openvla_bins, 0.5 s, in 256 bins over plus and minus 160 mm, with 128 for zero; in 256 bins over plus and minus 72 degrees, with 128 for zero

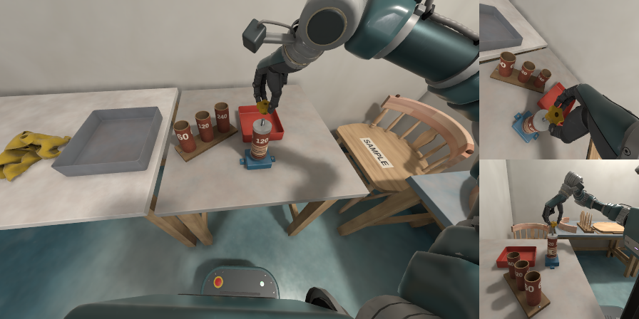R 68 -146 411, 0 62 79, -36 -73 58, 34, tips 15 22 124, 24 71 125, 6 70 125, -11 42 56, -22 42 51. Base. Camera 488, 0 -61 -79

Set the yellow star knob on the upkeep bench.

192 117 123 128 128 128 51 128 128 128 128 128 128 128 128 128 128 128 128 128 128 128 128 128 128
